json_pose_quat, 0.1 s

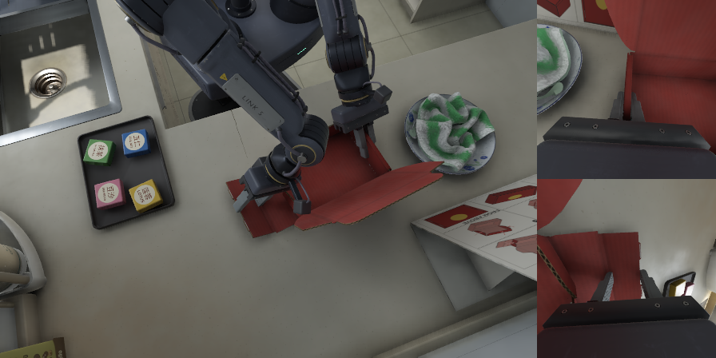R 468 -349 30, -11 -51 -85, -18 -83 52, 48. L 537 -61 25, 69 -15 -70, -21 -98 0, 9. Base. Camera 658 -453 748, -27 22 -94, 63 78 0
{"right": {"position": [0.468, -0.349, 0.030], "rotation": [0.271, 0.957, -0.104, -0.027], "gripper": 0.048}, "left": {"position": [0.537, -0.061, 0.025], "rotation": [0.041, 0.918, -0.095, 0.382], "gripper": 0.009}, "base": [0.000, 0.000, 0.000]}

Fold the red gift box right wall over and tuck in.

{"right": {"position": [0.468, -0.350, 0.039], "rotation": [0.258, 0.960, -0.103, -0.028], "gripper": 0.044}, "left": {"position": [0.538, -0.061, 0.018], "rotation": [0.040, 0.916, -0.097, 0.388], "gripper": 0.005}}
